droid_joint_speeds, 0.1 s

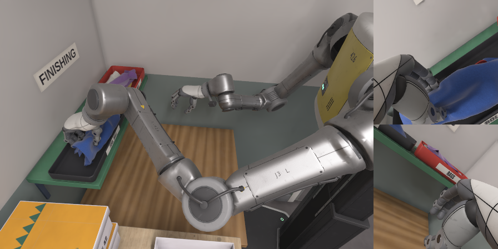R joints 19 14 -42 111 -19 -76 49, 622 -81 295, 34 -2 -94, 94 2 34, 39, tips 14 23 134, 25 78 135, 7 79 135, -11 79 131. L joints 46 35 -29 84 27 -77 47, 800 293 377, 5 -6 -100, -98 -21 -4, 24, tips 15 -29 134, 25 -69 136, 7 -68 135, -12 -68 132. Torso joints 939. Base. Camera 363 647 885, 22 -71 -66, -94 -33 4

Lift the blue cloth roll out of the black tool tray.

[0.00, 0.00, 0.00, 0.00, 0.00, 0.00, 0.00, 0.63, 0.000, 0.000, 0.000, 0.000, 0.000, 0.000, 0.000, 0.000, 0.000, 0.000, 0.000, 0.000, 0.00, 0.00, 0.00, 0.00, 0.00, 0.00, 0.00, 0.92, 0.000, 0.000, 0.000, 0.000, 0.000, 0.000, 0.000, 0.000, 0.000, 0.000, 0.000, 0.000, 0.000, 0.000, 0.000, 0.00]
